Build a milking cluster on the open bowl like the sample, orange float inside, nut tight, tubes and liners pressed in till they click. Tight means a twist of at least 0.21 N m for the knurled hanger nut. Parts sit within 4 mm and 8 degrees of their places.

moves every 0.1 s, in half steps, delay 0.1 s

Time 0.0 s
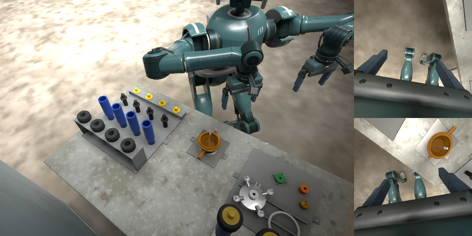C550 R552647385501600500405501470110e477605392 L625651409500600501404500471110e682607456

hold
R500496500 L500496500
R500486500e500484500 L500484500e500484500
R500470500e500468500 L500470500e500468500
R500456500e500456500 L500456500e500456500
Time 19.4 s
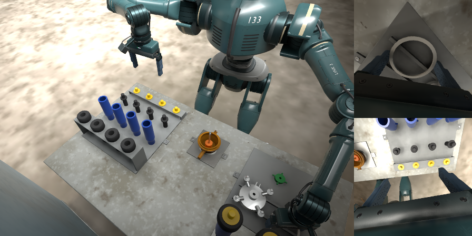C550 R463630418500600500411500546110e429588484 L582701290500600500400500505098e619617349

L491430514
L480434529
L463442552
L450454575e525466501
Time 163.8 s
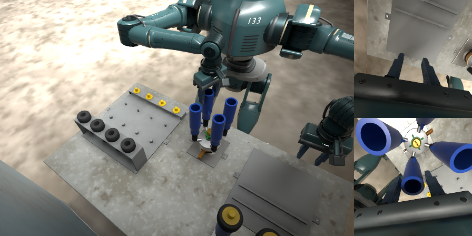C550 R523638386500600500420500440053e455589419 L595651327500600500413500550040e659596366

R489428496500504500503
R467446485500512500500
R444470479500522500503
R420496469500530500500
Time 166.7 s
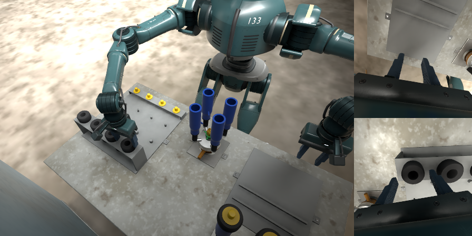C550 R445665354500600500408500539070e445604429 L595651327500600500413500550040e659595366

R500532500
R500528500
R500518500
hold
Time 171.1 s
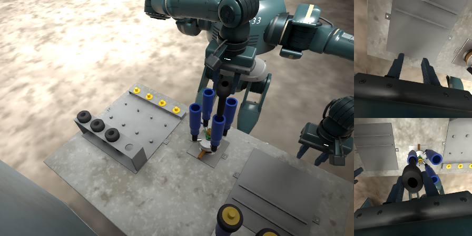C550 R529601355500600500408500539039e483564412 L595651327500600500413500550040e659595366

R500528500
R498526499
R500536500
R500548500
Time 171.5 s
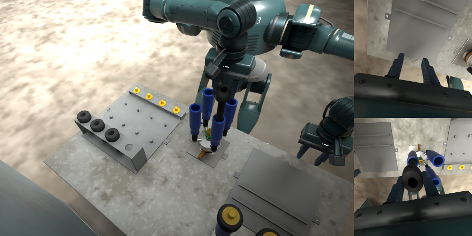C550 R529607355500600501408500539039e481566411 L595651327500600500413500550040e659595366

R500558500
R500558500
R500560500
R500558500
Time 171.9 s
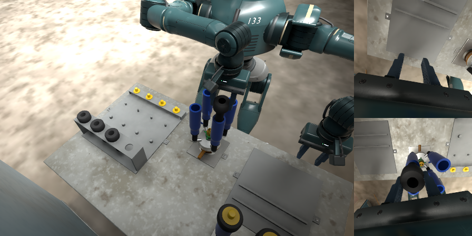C550 R529619355500600501408500539044e478571410 L595651327500600500413500550040e659596366

R500554500
R500546500
R500536500e496508499
R500526500e495504502
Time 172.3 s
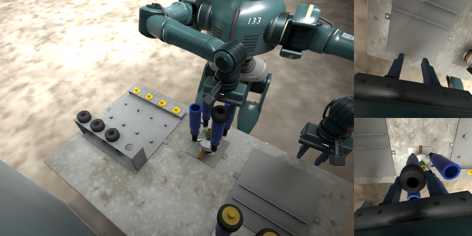C550 R529629355500600501408500539050e476576409 L595651327500600500413500550040e659595366

R500520500
R500528500500500500500
R500530500
hold
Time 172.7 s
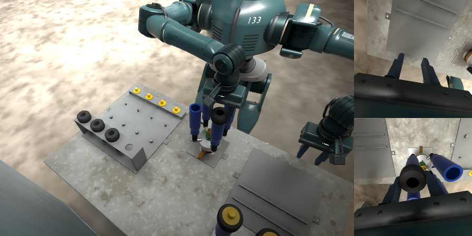C550 R529631355500600500408501539051e476576409 L595651327500600499413500550040e659595366

hold
R498514499
R500502500502500501515
R500500500
R500498500
R500498500
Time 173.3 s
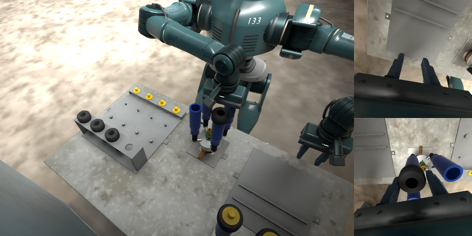C550 R529631355500600500408500539062e476576409 L595651327500600500413500550040e659596366

hold
hold
hold
R500474500
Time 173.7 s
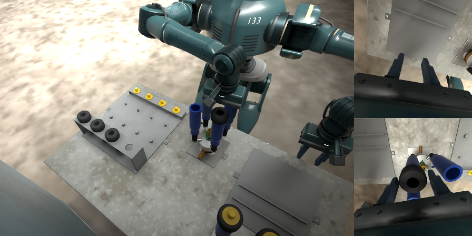C550 R529630355500600500408500539066e476576409 L595651327500600500413500550040e659595366

R498450499
R491442501
R477452504
R448476506500502500500
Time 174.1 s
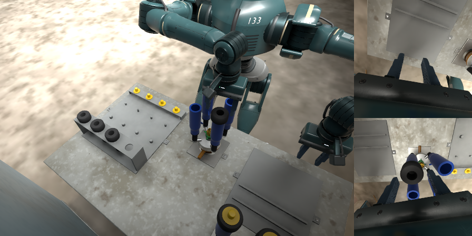C550 R528621355500600500408500539066e477573410 L595651327500600500413500550040e659595366

R422498509500504500503
R401520512500506500500
R395530512500506500500
R394538513500506500500
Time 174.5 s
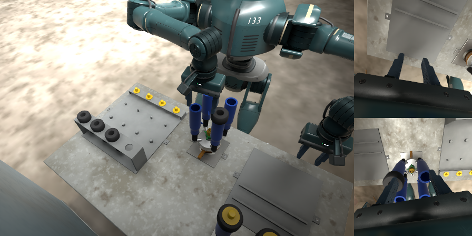C550 R511622357500600500409500542069e467573415 L595651327500600500413500550040e659595366

R394540513e438518545
R394538513500504500500
R394538513500506500500
R394538513500506500503
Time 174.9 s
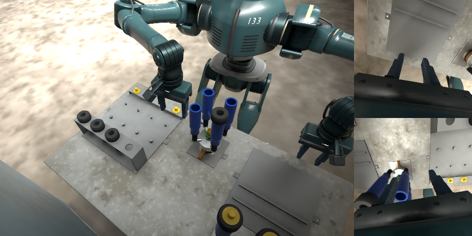C550 R489629359500600500411501545069e453577424 L595651327500600500413500550040e659596366

R394538513502506501500
R394538513502506501500
R394538513500506500500
R394538513
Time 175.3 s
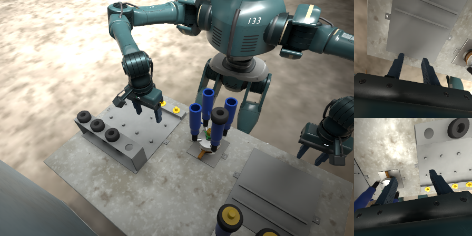C550 R467637362501600500412500548072e444583432 L595651327500600500413500550040e659596366

R394538513499504502500
R394538513499506502500e482514525
R397538512500506500503
R401540512500506500500
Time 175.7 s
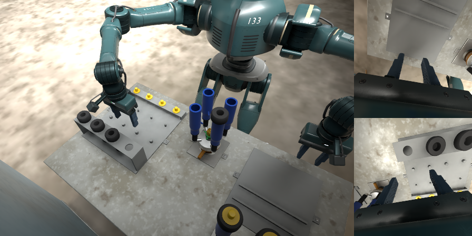C550 R445645364500600500414500552072e439588439 L595651327500600500413500550040e659596366

R410544511
R428548509499504502500
R450552507
R473552503
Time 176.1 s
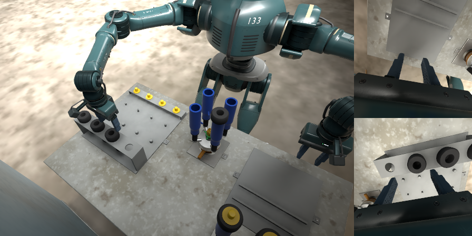C550 R428655366500600500416500554075e437593441 L595651327500600500413500550040e659595366

R491546501
R501528498
hold
hold
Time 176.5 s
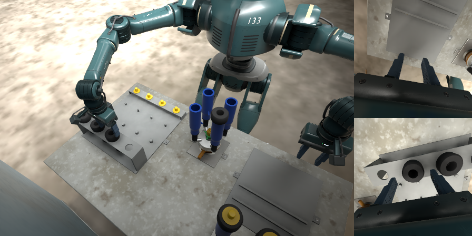C550 R426663366500600500416500554075e437597440 L595651327500600500413500550040e659595366

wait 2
R499512502
R499526502500500500494
R499536502
R500536500500500500494
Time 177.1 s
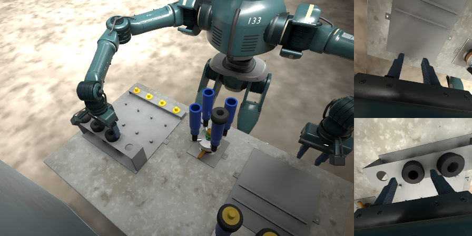C550 R426665366500600500416500554071e437598440 L595651327500600500413500550040e659595366

R502534501
R502528501
R500518500
hold
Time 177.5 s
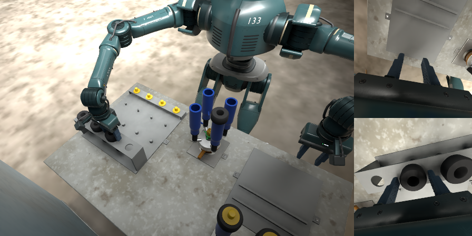C550 R426672366500600500416500554065e438602439 L595651327500600500413500550040e659595366

hold
R500500500500500500472
hold
hold
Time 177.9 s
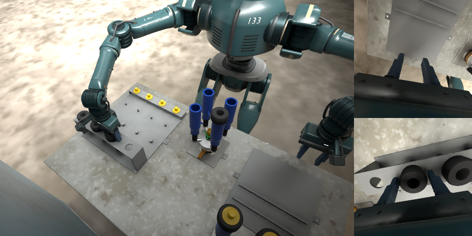C550 R426673366500600500416500554063e438602439 L595651327500600500413500550040e659595366

hold
hold
hold
hold
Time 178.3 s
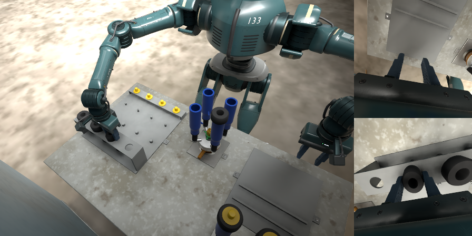C550 R426672366500600500416500554041e438602439 L595651327500600500413500550040e659595366

hold
R500472500
R500442500
R501414498
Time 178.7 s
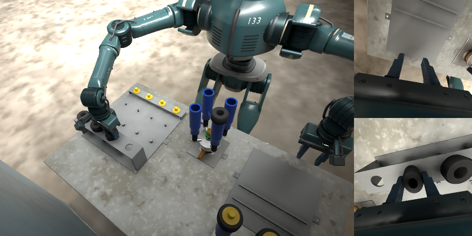C550 R426669366500600500416500554040e438601439 L595651327500600500413500550040e659595366

R501404498
R501398498
R504400500
R521406501e505452504
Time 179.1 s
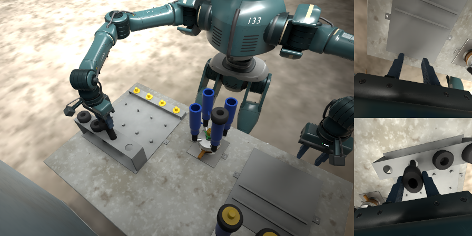C550 R426649366500600500416500554040e437593441 L595651327500600500413500550040e659595366

R542414501
R568426502
R587436503
R597442505
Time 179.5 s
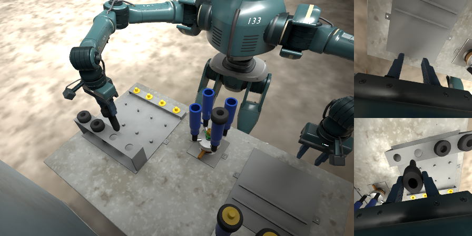C550 R436632367500600500416500554040e438584442 L595651327500600500413500550040e659596366

R599442503
R601442504
R601444504
R599444503e524462481
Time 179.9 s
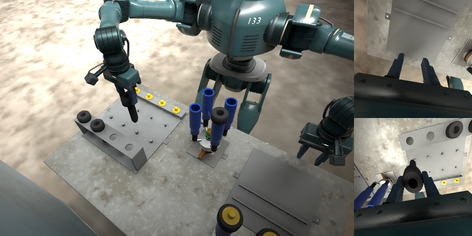C550 R457620368500600500416500554040e440578441 L595651327500600500413500550040e659596366

R599444503e529458479
R601444504
R601444504
R601448504
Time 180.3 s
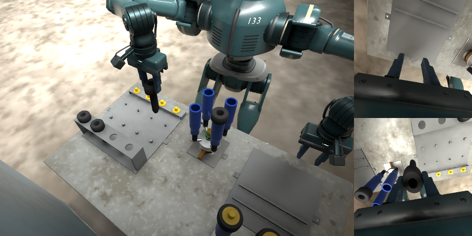C550 R478609369500600500416500554040e446570437 L595651327500600500413500550040e659595366

R604452503
R607460504
R609466505e553466469
R612476504e557468468
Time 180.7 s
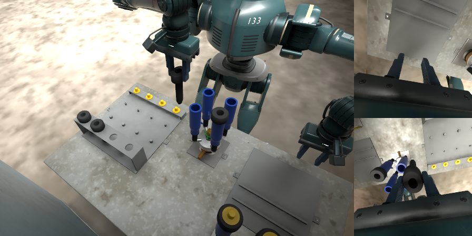C550 R500600370500600500416500554040e455563430 L595651327500600500413500550040e659595366

R614480505e564472467
R614484505e567478465
R614486505e570480467
R606494504e567484470
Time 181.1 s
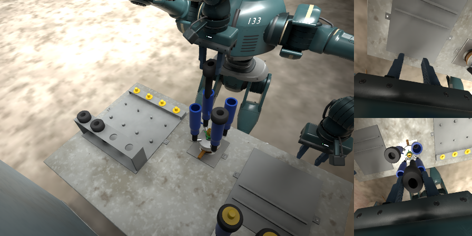C550 R524596372500600500416500554040e468557424 L595651327500600500413500550040e659596366

R593506503e561490474
R565520503
R538530502
R515522501
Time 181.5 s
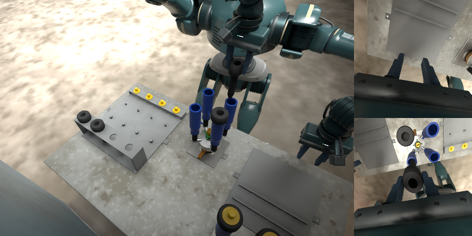C550 R540598373500600500416500554040e481555418 L595651327500600500413500550040e659595366

hold
R498500499
hold
hold
hold
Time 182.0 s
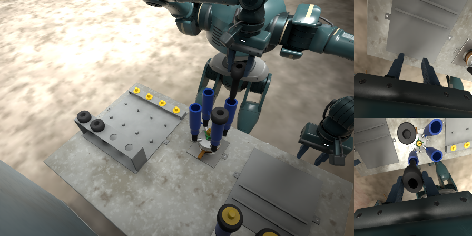C550 R542600373500600500416500554040e481556417 L595651327500600500413500550040e659595366

R501512503
R501524503
R501526503
R500524500
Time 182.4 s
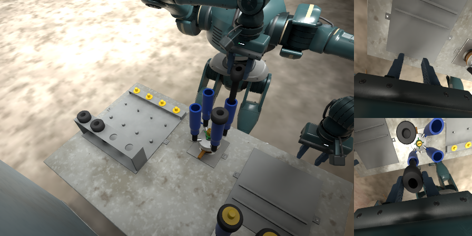C550 R542603373500600500416500554040e481557417 L595651327500600500413500550040e659595366

R502534501
R502548501
R500558500
R498560499
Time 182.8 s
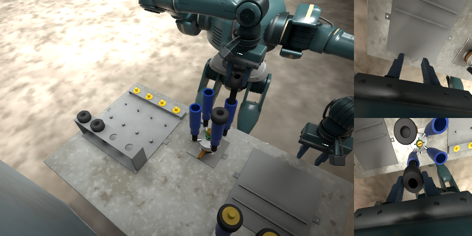C550 R542611373500600500416500554041e479560415 L595651327500600500413500550040e659595366

R500560500
R500558500e497516492
R500556500
R500548500
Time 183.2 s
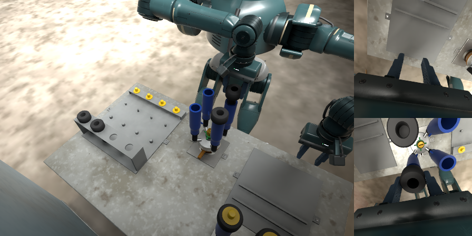C550 R542624373500600500416500554050e478565413 L595651327500600500413500550040e659595366

R500538500
R500528500
R502522501
R500526500
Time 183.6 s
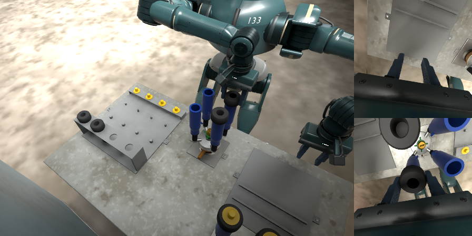C550 R542630373500600500416500554054e477568412 L595651327500600500413500550040e659595366

R500528500
hold
hold
R501512498
R501502498500500500511
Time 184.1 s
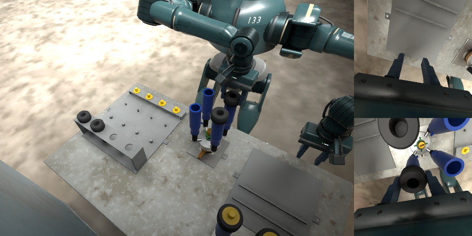C550 R542630374500600500416500554055e477568412 L595651327500600500413500550040e659595366

R501498498
hold
hold
hold
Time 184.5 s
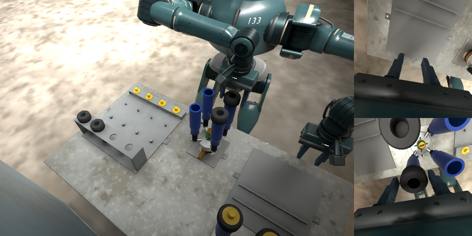C550 R542630373500600500416500554066e477568412 L595651327500600500413500550040e659595366

hold
R500474500
R497448501
R489440500
R474454501
